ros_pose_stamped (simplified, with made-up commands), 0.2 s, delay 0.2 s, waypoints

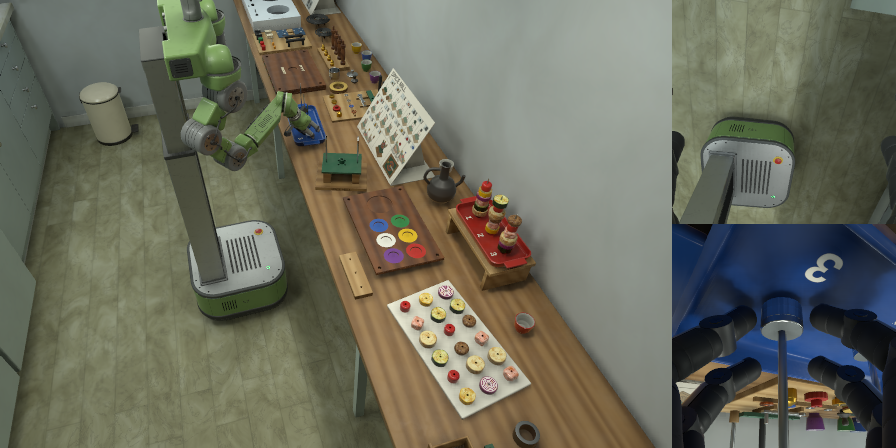R 422 37 884, 47 31 -83, -54 84 0, 31, tips 19 -23 147, 18 23 146, -18 23 146, -18 -23 146. L 94 750 933, 0 0 -100, 100 10 0, 126, tips 18 74 147, 18 -74 147, -18 -74 147, -18 74 147. Base. Camera 4 -1731 2141, 20 67 -71, 96 -29 0
right_pose: {position: {x: 0.4221, y: 0.0374, z: 0.8844}, orientation: {x: -0.267, y: 0.917, z: 0.084, w: 0.283}}
right_gripper: {position: 0.0306}
right_thumb: {thumb_x: 0.0185, thumb_y: -0.0233, thumb_z: 0.1465}
right_index: {index_x: 0.0184, index_y: 0.0233, index_z: 0.1462}
right_middle: {middle_x: -0.0184, middle_y: 0.0232, middle_z: 0.1465}
right_ring: {ring_x: -0.0184, ring_y: -0.0233, ring_z: 0.1464}
left_pose: {position: {x: 0.0945, y: 0.7498, z: 0.9334}, orientation: {x: 0.672, y: 0.740, z: 0.000, w: 0.001}}
left_gripper: {position: 0.1261}
left_thumb: {thumb_x: 0.0184, thumb_y: 0.0740, thumb_z: 0.1466}
left_index: {index_x: 0.0184, index_y: -0.0740, index_z: 0.1466}
left_middle: {middle_x: -0.0184, middle_y: -0.0740, middle_z: 0.1466}
left_ring: {ring_x: -0.0184, ring_y: 0.0741, ring_z: 0.1465}
base: {forward: 0.0000, left: 0.0000, turn_left: 0.000}

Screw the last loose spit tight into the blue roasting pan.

right_pose: {position: {x: 0.4191, y: 0.0425, z: 0.8849}, orientation: {x: -0.487, y: 0.821, z: 0.153, w: 0.254}}
right_gripper: {position: 0.0313}
right_thumb: {thumb_x: 0.0185, thumb_y: -0.0234, thumb_z: 0.1465}
right_index: {index_x: 0.0184, index_y: 0.0236, index_z: 0.1462}
right_middle: {middle_x: -0.0184, middle_y: 0.0229, middle_z: 0.1466}
right_ring: {ring_x: -0.0184, ring_y: -0.0217, ring_z: 0.1459}
left_pose: {position: {x: 0.0948, y: 0.7496, z: 0.9337}, orientation: {x: 0.673, y: 0.739, z: 0.001, w: 0.002}}
base: {forward: 0.0004, left: -0.0001, turn_left: 0.000}
